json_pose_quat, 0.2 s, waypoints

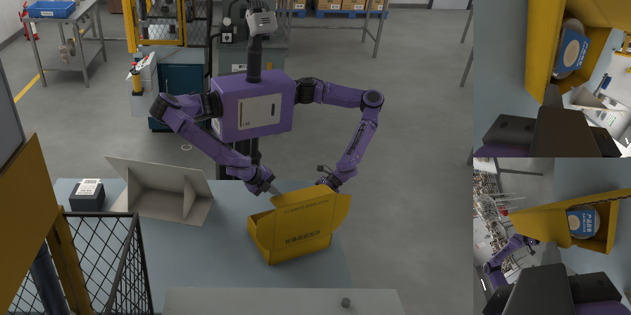R 534 -102 1106, 2 71 -71, 2 -71 -71, 0. L 443 109 915, 1 -71 -70, 2 -70 71, 0. Base. Camera 1566 -654 2047, -77 30 -56, 35 94 1
{"right": {"position": [0.534, -0.102, 1.106], "rotation": [0.382, -0.924, -0.006, -0.011], "gripper": 0.000}, "left": {"position": [0.443, 0.109, 0.915], "rotation": [0.385, 0.923, 0.011, -0.001], "gripper": 0.000}, "base": [0.000, 0.000, 0.000]}

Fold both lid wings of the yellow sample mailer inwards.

{"right": {"position": [0.541, -0.102, 1.083], "rotation": [0.381, -0.922, 0.015, -0.063]}, "left": {"position": [0.442, 0.110, 0.910], "rotation": [0.381, 0.924, 0.012, -0.004]}, "base": [0.000, 0.000, -0.001]}
